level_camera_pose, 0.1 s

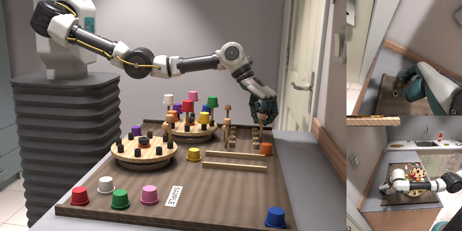R 277 295 1033, 0 100 -1, 85 0 -53, 15, tips 14 30 125, 24 60 126, 6 60 125, -10 40 66, -22 39 59. Base. Camera 350, 0 26 96, 100 0 0
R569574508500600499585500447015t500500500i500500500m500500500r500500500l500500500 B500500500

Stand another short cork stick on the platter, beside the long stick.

R569574508500600499585500447000t500499500i500499499m500495500l500500499
